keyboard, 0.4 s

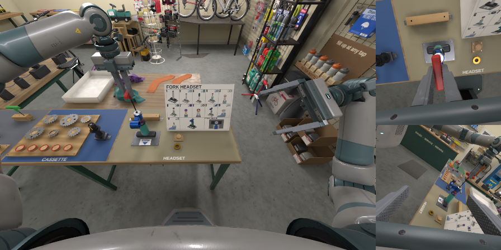R 273 291 299, -96 27 -9, -19 -40 89, 128. L -270 343 475, 0 100 0, 100 0 4, 17. Base. Head 0 50. Camera 681, 0 77 64, 100 0 0

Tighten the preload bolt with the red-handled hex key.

L> f2 x17
